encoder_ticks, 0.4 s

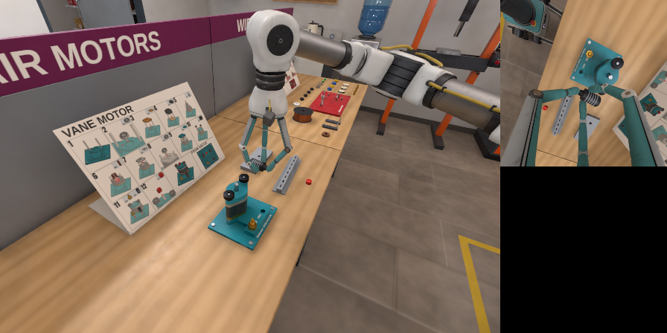R joints 97 46 -78 83 -90 105 -133, 587 -225 1019, 0 -1 -100, 99 -16 0, 23, tips 0 -16 199, 17 8 200, -17 8 199. Torso joints 312. Base. Camera 442 228 1377, 29 -74 -61, -92 -40 4
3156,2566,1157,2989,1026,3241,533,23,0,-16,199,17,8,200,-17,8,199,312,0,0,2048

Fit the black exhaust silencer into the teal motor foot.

3133,2515,1149,2992,1022,3208,535,8,0,-15,199,12,7,198,-12,7,198,313,0,0,2048
